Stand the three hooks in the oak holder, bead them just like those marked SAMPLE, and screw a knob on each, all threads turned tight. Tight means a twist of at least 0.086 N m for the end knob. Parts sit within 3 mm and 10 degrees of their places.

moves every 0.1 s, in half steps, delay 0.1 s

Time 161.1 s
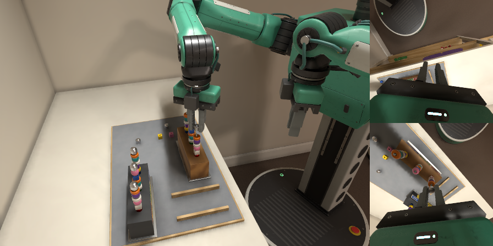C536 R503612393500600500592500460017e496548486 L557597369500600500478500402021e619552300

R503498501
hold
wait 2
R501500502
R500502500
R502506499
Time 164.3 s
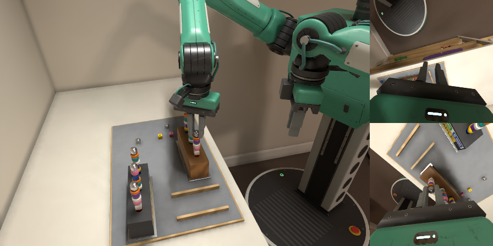C536 R503616393500600500417500555017e507526479 L557597369500600500478500402021e619552300

R501498502499614498500e496506497
R501498502499614498500e495510498
R501498502500614500500e498504496
R503498501500614500500e500502496
R503498501497614499500e502500495
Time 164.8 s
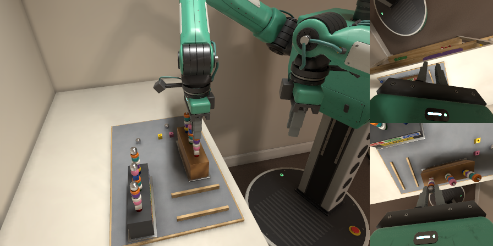C536 R503616393500600500494500600017e507526479 L557597369500600500478500402021e619552300

R501498502497614499500e497506499
R501498502499614498500
R501500502499604498500
R503498501500568500500
R503498501500528500500
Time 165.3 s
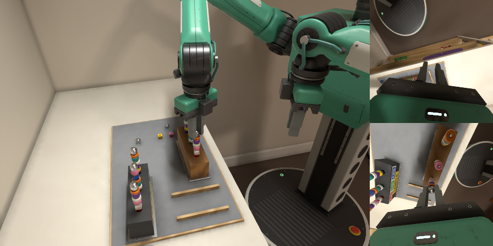C536 R503616393500600500585500552017e510523478 L557597369500600500478500402021e619552301

hold
hold
R501498502500500500510
R501498502500500500509
hold
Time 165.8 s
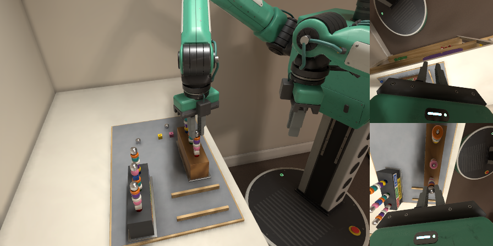C536 R503616393500600500588500547027e510522478 L557597369500600500478500402021e619552301

hold
R503500501500492500500
R503500501501456502500
R501498502499416503500
R499498503500394500500
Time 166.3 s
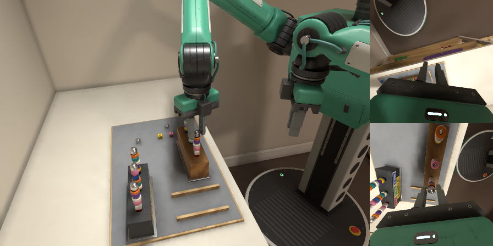C536 R503616393500600501576500565026e508525479 L557597369500600500478500402021e619552300

R501498502500390500500
R501498502501390502500
R501498502501390502500
R502500504500390500500
R503498501500390500500
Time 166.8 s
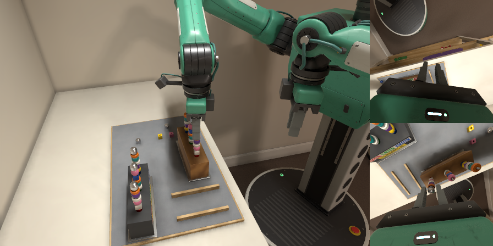C536 R503615393500600500487500599026e502535482 L557597369500600500478500402021e619552300

R501498502499388503500e486528503
R501498502501390502500
R503498501500390500500
R503500501500392500500e489528501
R501500502500390500500
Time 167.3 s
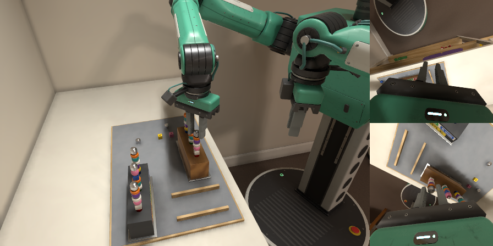C536 R503615393500600500410500543026e498542484 L557597369500600500478500402021e619552300

R501498502501388502500
R501498502501388502500
R503498501500390500500e491524500
R503498501500390500500
R501498502500390500500
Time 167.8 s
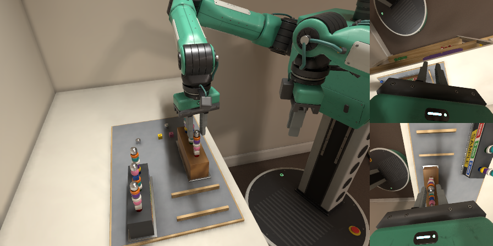C536 R503615393500600500415500447026e496548485 L557597369500600500478500402021e619552300

R501500502501390502500e495520498
R501500502501390502500
R503498501500388500500
R501498502500390500500e495518498
R501498502500392500500
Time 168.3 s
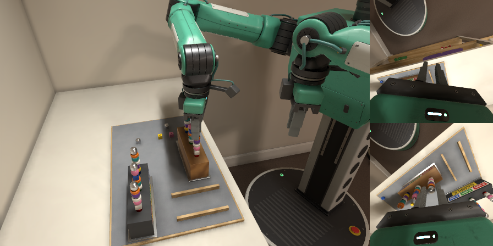C536 R503616393500600500499500400026e494553485 L557597369500600500478500402021e619552300

R503498501501394502500
R503500501501418502500
R501498502500448500474
R501498502500474500500
hold
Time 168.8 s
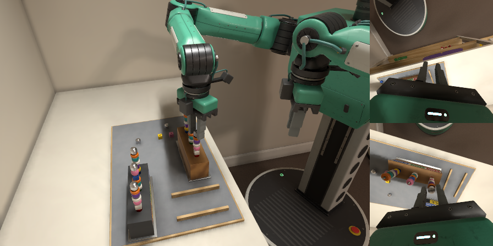C536 R503615393500600500565500424026e494556485 L557597369500600500478500402021e619552300

hold
hold
hold
hold
hold
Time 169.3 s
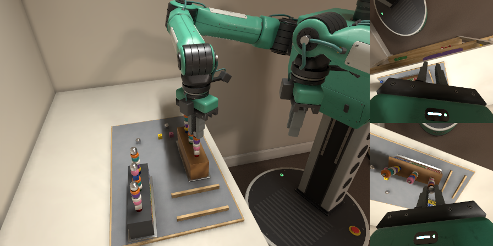C536 R503616393500600500567500425017e494556485 L557597369500600500478500402021e619552300

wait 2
R503498501500546500500e503490496
R503498501500592500500
R501498502499612498500
R501498502497610499500e504484500
R501498502497614499500
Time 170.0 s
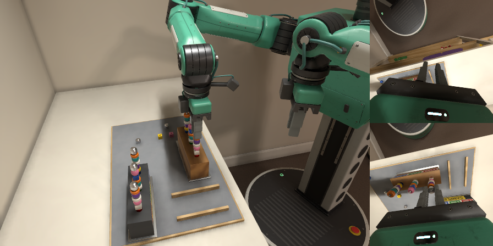C536 R503616393500600500501500400017e495553485 L557597369500600500478500402021e619552300

R503498501500614500500
R503498501500614500500e506482495
R501498502499614498500
R501498502497614499500
R501498502498614501500e507478496
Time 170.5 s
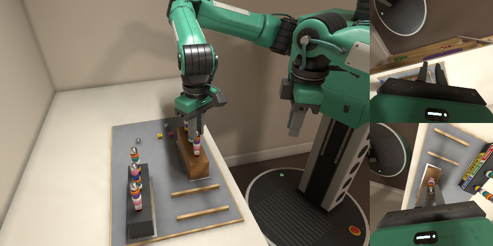C536 R503616393500600500415500448017e496548485 L557597369500600500478500402021e619552300

R503498501500614500500
R503498501500614500500
R501498502500612500500e510476493
R501498502499612498500
R503498501497614499500
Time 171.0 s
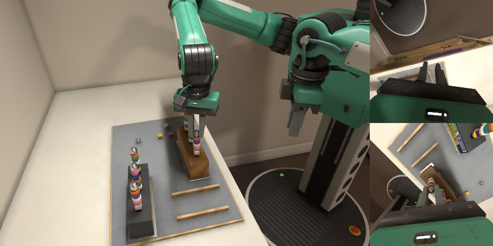C536 R503616393500600500411500546017e499541484 L557597369500600500478500402021e619552300

R503498501500612500500e513474491
R503498501500614500500
R500498500500614500500
R501498502500614500500
R501498502499612498500e516470487
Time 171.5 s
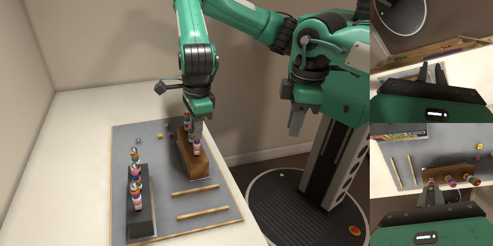C536 R503616393500600500483500599017e501535482 L557597369500600500478500402021e619552301

R503498501497612499500
R503498501500612500500
R503498501500612500500
R501498502499606498500
R501498502499568498500
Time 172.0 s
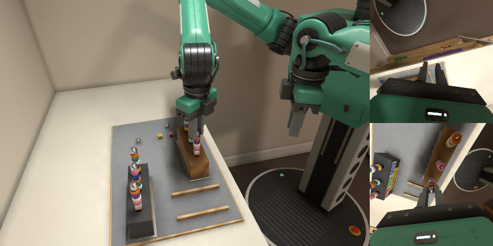C536 R503616393500600500575500566017e506527480 L557597369500600500478500402021e619552300

R501496502500526500500
hold
hold
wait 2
R503498501500500500510
hold
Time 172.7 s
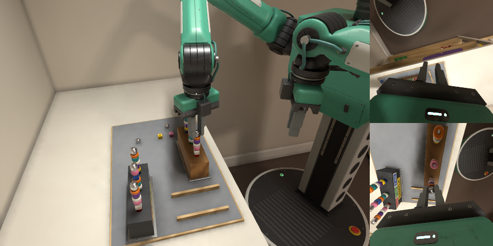C536 R503616393500600500587500549017e508524479 L557597369500600500478500402021e619552300

hold
hold
R501498502500476500500
R501498502500432500500e487520505
R499500503500400500500
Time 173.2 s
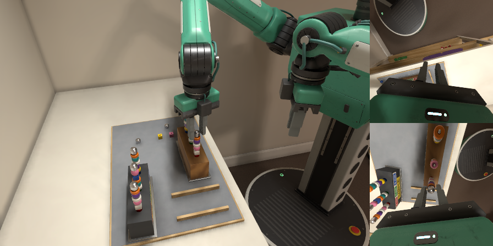C536 R503615393500600500580500560027e507526479 L557597369500600500478500402021e619552300

R501498502499390503500
R501498502499388503500
R501498502501386502500
R501500502501388502500
R503500501500386500500e485530506
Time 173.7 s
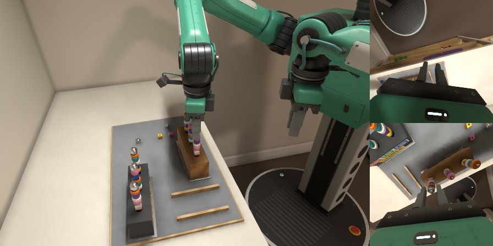C536 R503616393500600500492500600027e501535482 L557597369500600500478500402021e619552300

R501498502500388500500
R501498502501386502500
R503498501501390502500
R501500502500390500500
R501498502500388500500e490526503
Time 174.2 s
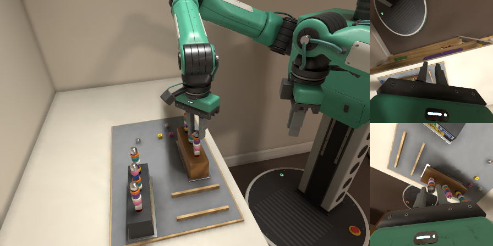C536 R503616393500600500411500546027e498542484 L557597369500600500478500402021e619552300

R501498502500388500500
R504498503501388502500
R501500502501386502500e491524500
R501498502500386500500
R503498501500388500500
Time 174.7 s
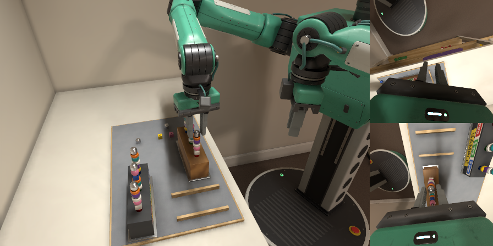C536 R503616393500600500415500448027e496548485 L557597369500600500478500402021e619552300

R501500502500388500500e494520501
R501500502501388502500
R501496502501388502500
R503498501500388500500
R503500501500388500500e495520498
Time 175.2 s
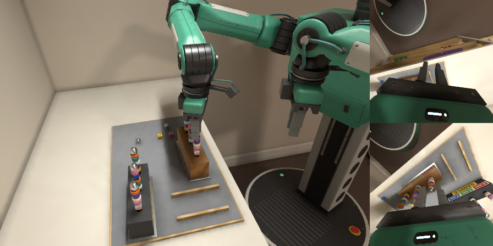C536 R503615393500600500499500400027e494553485 L557597369500600500478500402021e619552300

R501500502500388500500
R503498501501402502500
R503498501501430502500
R503498501500462500473
R501498502500484500500
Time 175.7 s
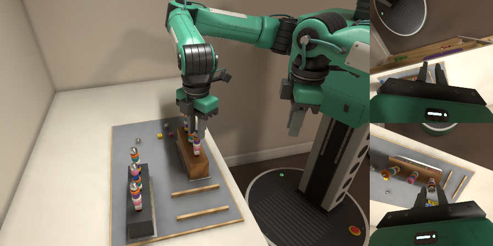C536 R503616393500600500572500431027e493557485 L557597369500600500478500402021e619552300

hold
hold
hold
hold
R503498501500544500500e503492496
R503498501500586500500
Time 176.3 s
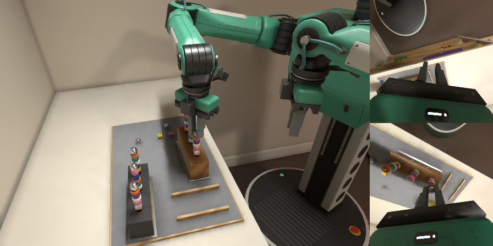C536 R503616393500600500567500426017e494556485 L557597369500600500478500402021e619552300

R501498502500606500500e504484495
R501498502497606499500
R501498502497606499500
R501498502500606500500e504484495
R503498501500608500500
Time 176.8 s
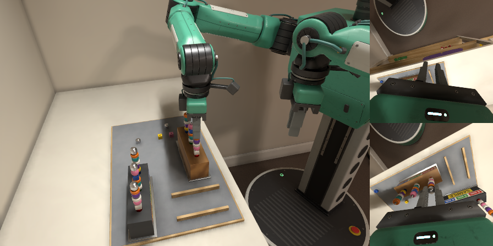C536 R503616393500600500487500401017e494553485 L557597369500600500478500402021e619552300

R503498501500606500500e506480495
R501498502499606498500
R501498502499606498500
R501498502498606501500e507482496
R501498502500608500500
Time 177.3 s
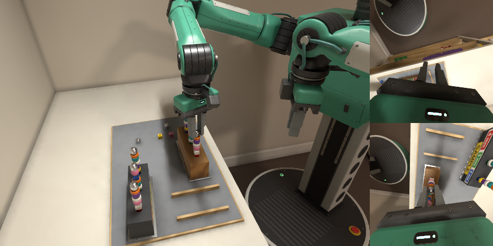C536 R503616393500600500407500463017e496547485 L557597369500600500478500402021e619552300

R501498502500608500500
R503498501500606500500e509478491
R503498501500606500500
R503498501498606501500
R501498502497606499500e510478493
